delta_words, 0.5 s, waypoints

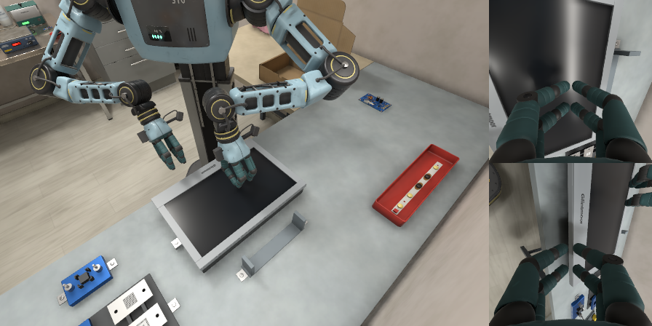R -223 567 487, 42 77 -49, 49 -64 -59, 6, tips 18 -11 131, 19 11 131, -19 11 131, -19 -11 131. L -26 560 413, 21 94 -26, 60 -33 -72, 2, tips 19 10 129, 19 -9 129, -19 -9 129, -19 8 129. Base. Camera 645, -3 76 64, 100 3 0

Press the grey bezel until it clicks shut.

R right 39 down 1 near 30 tipaway 6 tipleft 5 open 1t500500500i500500500m500500500r500500500 L right 74 down 10 near 60 tipnear 8 tipright 7 close 2t500497499i500505499m500505499r500495499
